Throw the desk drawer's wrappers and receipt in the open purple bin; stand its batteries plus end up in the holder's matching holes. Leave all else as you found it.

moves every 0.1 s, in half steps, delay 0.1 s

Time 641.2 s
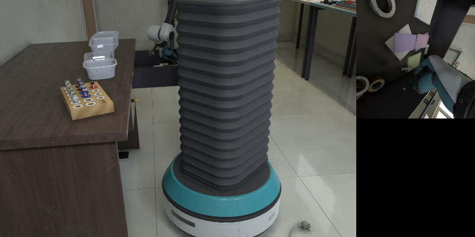C525 R494625703581553526445551566011t515529624i515565625m507544574r490540566l479539560e507515689

R498496490462426445500
R496496491462428445500
R499494492463426442500
R499496492463426442500
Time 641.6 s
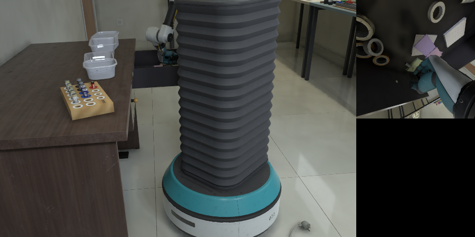C525 R493624703575531559452586516011t515529624i515565625m507544574r490540566l479539560e507518688

R499496492463428442500
R498496495463428442500
R498494495464432444500
R498496496473450460500
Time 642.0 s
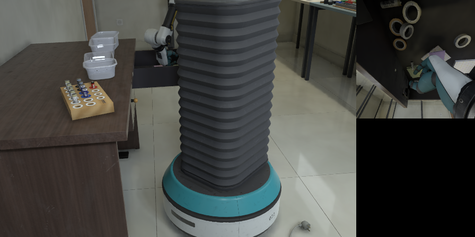C525 R492623703550524583490597478011t515529624i515565625m507544574r490540566l479539560e507521686

R499496498487476480500
hold
hold
hold
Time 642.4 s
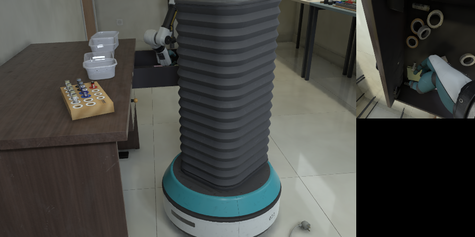C525 R491623703543525587501596472011t515529624i515565625m507544574r490540566l479539560e507521686

R499498494486476478500
R499498492471450456500
R499498492463434442500
R500498496462432440500
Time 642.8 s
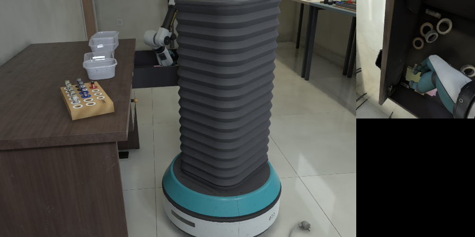C525 R490624702522532592538584462011t515529624i515565625m507544574r490540566l479539560e508523685

R501500497460432439500
R499500498459434437500
R501502497459434437500
R503504497457436438500
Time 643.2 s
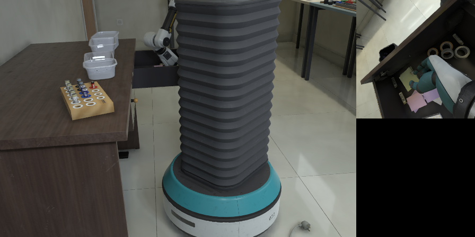C525 R489625702501550587578554468011t515529624i515565625m507544574r490540566l479539560e508525684

R506508495456438441500
R506510493458442446500
R509512491463452453500
R509510491470462463500
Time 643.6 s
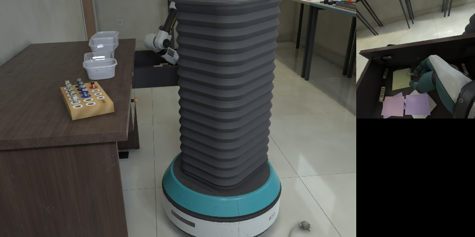C525 R491629700494575566599511496011t515529624i515565625m507544574r490540566l479539560e510527682

R510508493477472473500
R508506494483482481500
R505502496491490489500
hold
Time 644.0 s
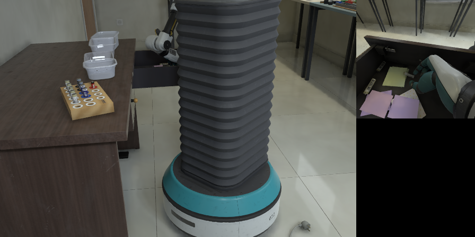C525 R492631699496582558600500507011t515529624i515565625m507544574r490540566l479539560e511528681

hold
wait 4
R506502508
R511506519
R516514526
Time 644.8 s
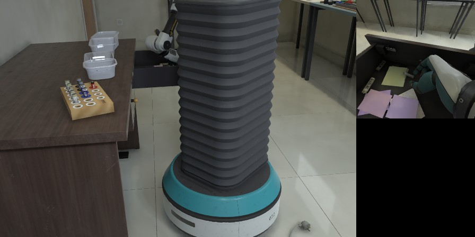C525 R493632701496582557600500507011t515529624i515565625m507544574r490540566l479539560e511528681

R515518524
R512522517
R509520509
R503514503
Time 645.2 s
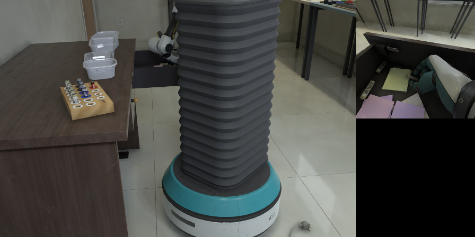C525 R496636705496582557600500507011t515529624i515565625m507544574r490540566l479539560e513531679

R502508499
hold
R502500499
hold
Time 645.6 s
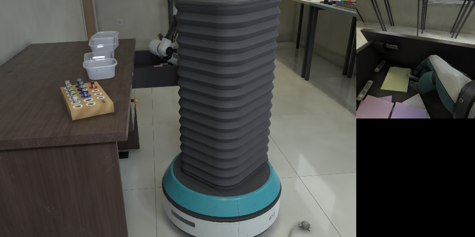C525 R496638705496582557600500507011t515529624i515565625m507544574r490540566l479539560e513533677

hold
hold
Rt500505500i500496500
R499496498
Rt499505500i500495500
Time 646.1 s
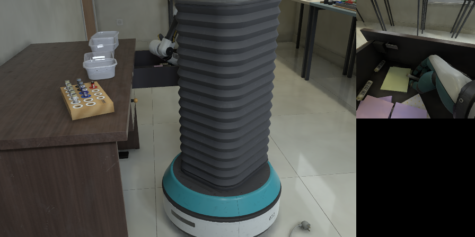C525 R496638705496582557600500507005t515533624i515562625m507544574r490540566l479539560e513533677

Rt500504500i501495500
Rt500504500i501495500
Rt500504500i501495500
Rt500501499i500498499
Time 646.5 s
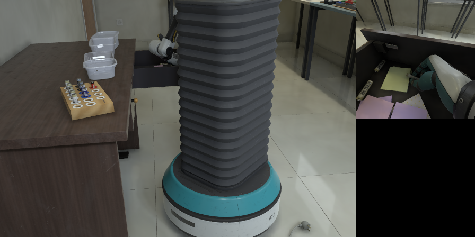C525 R496638705496582557600500507001t515535625i516558626m507544574r490540566l479539560e513533677

Rt500505498i500494498m500500498r500500499l500500499
Rt501508497i501492497m500500497r500500497l501500497
Rm500500497
Rt501508498m500500497r500500497l501500497
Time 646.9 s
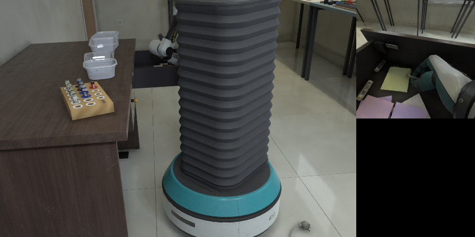C525 R496638705496582557600500507000t515536624i516557625m507544572r490540563l479539557e513533677

Rm500500497r500500497
Rm500500497l500500498
Rm500500497r500500497l500500498
hold
Rm500500497r500501497l500501498
R500494496
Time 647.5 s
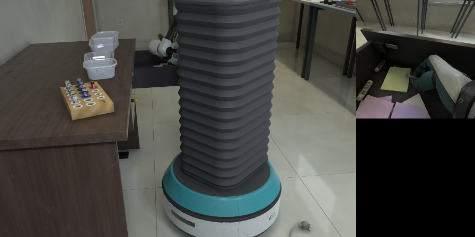C525 R496638705496582557600500507000t515536624i516557625m507544567r491540559l479539554e513533677

R499490494498500501500m500500497l500501498
R500488489494498501500r499501499
R500486485486494498500
R501490478477490497500m500501499r499501499l500501499
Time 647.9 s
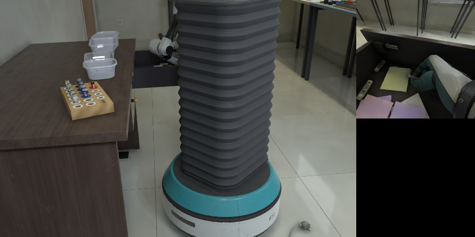C525 R496636703495584554600500509000t515536624i516557625m507544564r490541557l479541552e513530680

R499494474472490497500
R498498472472490497500
R498502472477490497500r500501499
R499504478484494498500
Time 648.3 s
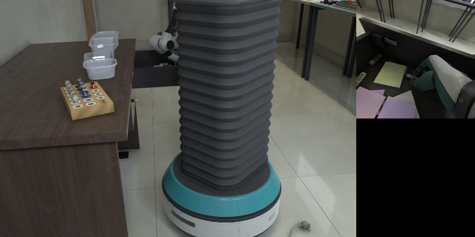C525 R495637698494592538599500516000t515536624i516557625m507545563r490542556l478542551e512525683

R498506486490496498500
R499504494
R500502496
R501502497
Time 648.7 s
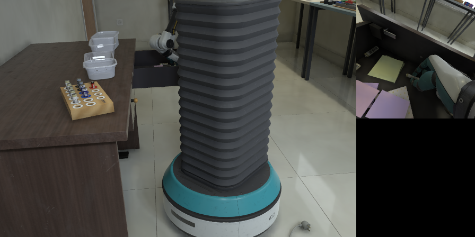C525 R495638696494594534598500517000t516536624i516557625m507545563r490543556l478542551e512525683

hold
hold
Rt500504499i501496499
R499500498t499500500i500500501
R499498498t500498500i500502500
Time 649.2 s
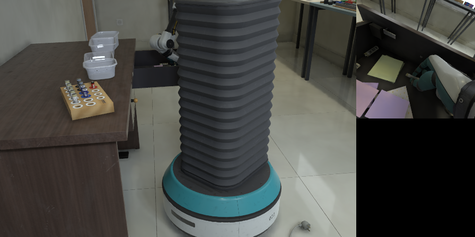C525 R495638696494594533598500517000t516536624i516557626m507545563r490543556l478542551e512525683

R499496498t500496500i499505500
R502492499t500490500i499512499m500500502r500499502l500499501
R502486499t499475500i499526499m500499506r500497503l500499504
R502476499t499481500i499520500m500499504r500498506l500499503
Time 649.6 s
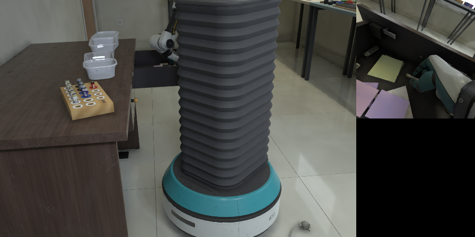C525 R495637696494594533598500517019t516524625i515571625m507545566r490541558l478541553e512524684

R499468498t499489500i500510500m499499507r500499504l501499505
R499460498
R497456497500504500500i500499500m500500505r500500502l500500503
R478466499501518497500r500500502l500500502
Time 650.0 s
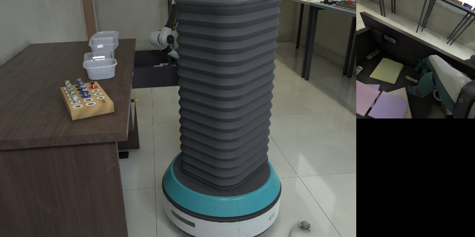C525 R495630696494594534599500517035t515512625i515581625m506544573r490540562l478540557e509517688

R457480502502536495500r500500502
R457494502502560490500r500500502
R477500502501578488500r500500502l501500501
R493502499502588490500
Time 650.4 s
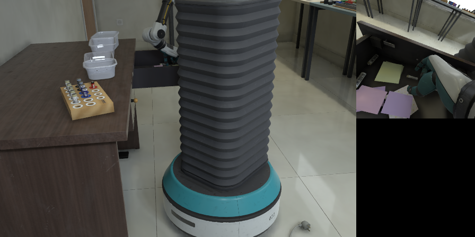C525 R489629697511593534598495482035t515512625i515581625m507544574r490540565l478540559e493515688

R501500497504592494500l500499501
R500498496506594495500
R499496494505594498500
R495498494504588500500
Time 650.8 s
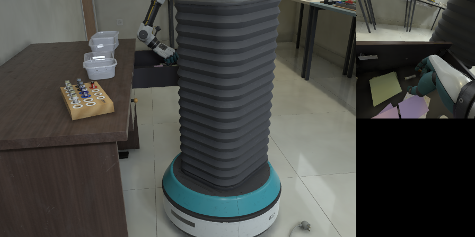C525 R490629697531592525574494434035t515512625i515581625m507544574r490540566l478539560e487517686

R496502495503580503500
R497506499503568507500
R498510501503554512500
R499510503505538511500
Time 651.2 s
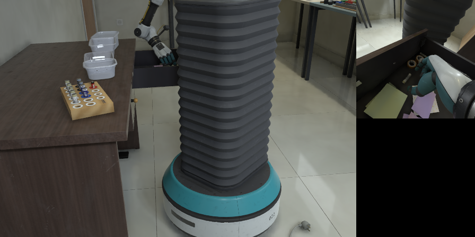C525 R489631696537592510532497405035t515512625i515581625m507544574r490540566l478539560e487519684

R498508501503526507500
R499504498
R500500496501504502500
R501496497
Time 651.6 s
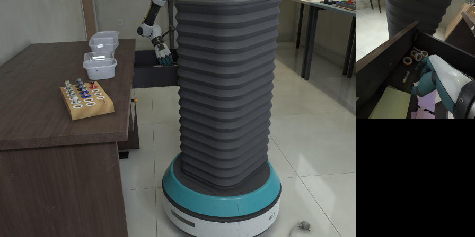C525 R489633697534594506517500401035t515512625i515581625m507544574r490540566l478539560e488521683

hold
hold
hold
hold
R519502498498510510500
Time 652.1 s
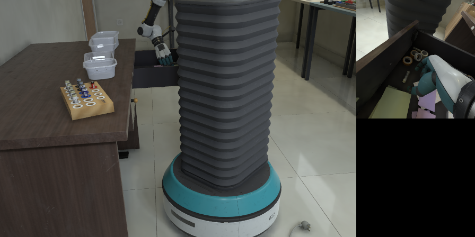C525 R489633697534594506517500401035t515512625i515581625m507544574r490540566l478539560e488521684

R534510502497518519500
R537516505498516516500
R523516503
R510514498
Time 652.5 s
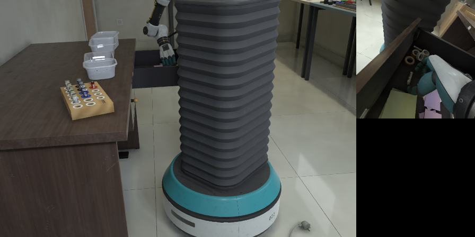C525 R494636698526597502508500400035t515512625i515581625m507544574r490540566l478539560e493523683

R503510497
R500504496
hold
Rt498500500
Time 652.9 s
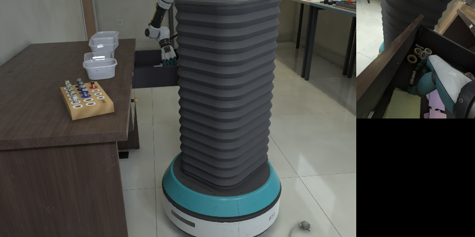C525 R494638698526597503508500400035t516513625i515581625m507544574r490540566l478539560e493525682

hold
hold
Rt499505500i501495500
Ri500495500
R502500495498500501500i500495500
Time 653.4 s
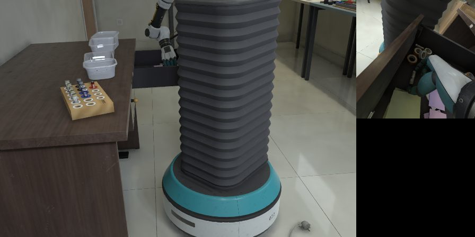C525 R494638698526597503508501400033t516514625i515578625m507544574r490540566l478539560e493525682

Ri500495500
Rt499505500i500495500
Ri500495500
Ri500495500
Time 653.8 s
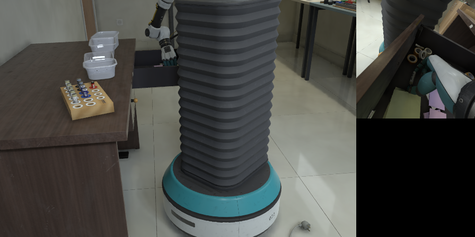C525 R494638698525597502508500400030t516514625i515575625m507544574r490540566l478539560e493525682

Rt499505500i500495500
Rt499506500i500495500
Ri500494500
Rt499501500i500494500
Ri500493499
Rt499503499i500496499
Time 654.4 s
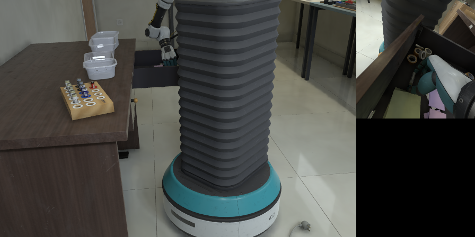C525 R494638698526597502508500400029t516514625i515570626m507544574r490540566l478539560e493525682

Rt499509499i501493499m500500499l501500499
Rt499513499i501490498m500500497r500500497l501500497
Rt500516498i502488497
Rt500514498m500500497r500500497l501500497
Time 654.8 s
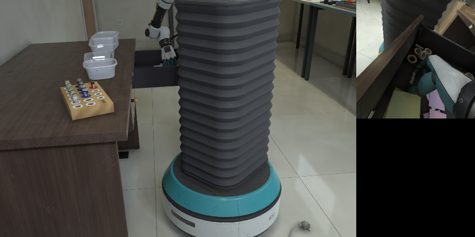C525 R494638698526597502508500400027t516515625i515569626m507544572r490540564l479539558e493525682

Rt500514498i502488497m500500497r500500497l501501497
Rm500500497
Rm500500497r500500497l500500498
Rm500500497r500501497l500500498
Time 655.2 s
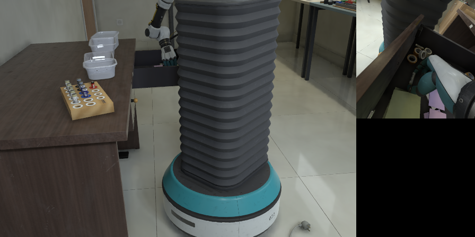C525 R494638698525597502508500400026t516515624i515569625m507544568r490540560l479540555e493525682

R504498494
R502490495m500500497r500501498l500501498
R501476493499498498500
R499456492504490489500t500512498i501490498m500501498r500501499
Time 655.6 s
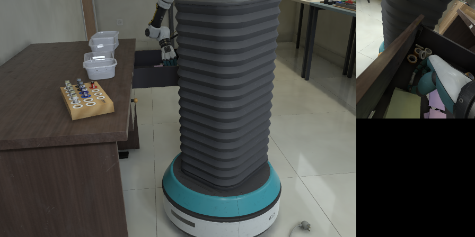C525 R494637698526597502508500400026t516515624i516569625m507544565r490541558l479540552e493523683

R497442488512478477500t500509499i500494499l500501499
R492442482521464460500t500507499i500495499m500500501r499502500l500501500
R486454473534452449500i501493499r499501501l500500501
R477462473549450454500t501509499i501492498
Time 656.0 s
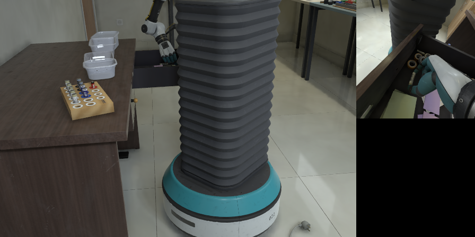C525 R494628696541590517526506404027t515516624i515570626m507545564r490542557l478541552e487512688

R470464472561454466500t501511499i501490498
R466460474573464482500t501509499i501491498m500500499r500501499l500501499
R462460473579472500500i501492498r500500499
R456456471582480522500t501510499i501491498
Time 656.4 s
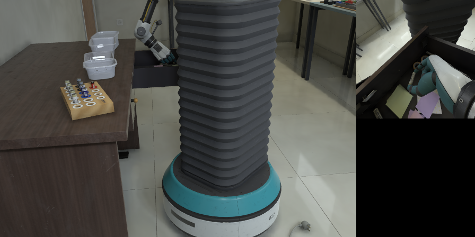C525 R487619693545559567556540428026t516516624i515569625m507544564r490543557l478542552e485512687

R453454469582488540500t500511499i501490498
R450450468578498557500t501512499i502489498r500501499
R449450466571504571500t501514498i502487497m500501499
R450448468560510580500
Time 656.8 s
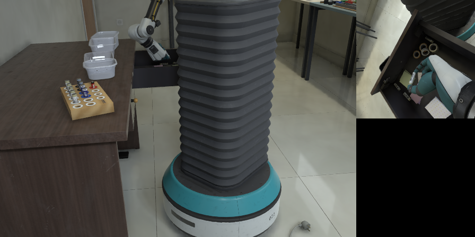C525 R477609687528529592536585462026t516516625i515570625m507545563r490543556l478542552e490514687

R452448467550516587500
R450448468540520594500
R449448466530522596500
R449448464519522601500
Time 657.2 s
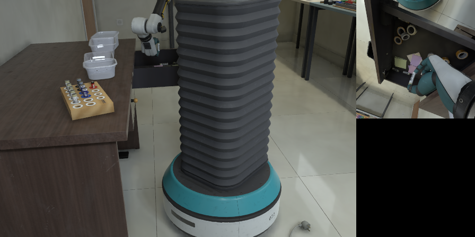C525 R467599681526519595474596488026t516517625i515570625m507545563r490543556l478542551e496516688

R448452462508522601500
R444458459498522602500
R438466455488520600500
R435476453476514594500
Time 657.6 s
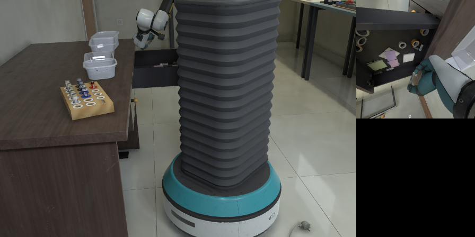C525 R456591673522536591419558496026t516517625i515570625m507545563r490543556l478542551e503519687

R431486450468508589500
R436498450465502577500
R444510453467498563500
R464526468478496538500
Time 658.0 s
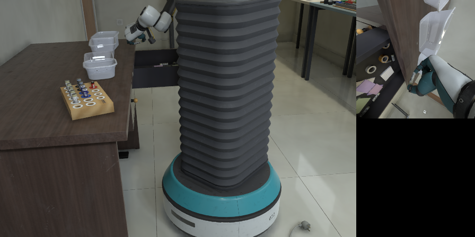C525 R443592663499561579401507493026t516517625i515570625m507545563r490543556l478542551e509523685

R485538485
R498538496t500511499i502489498l501500499
R502528499t499507499i501492499
R500518500t500506499i501494499m500499501r500499501l501500501
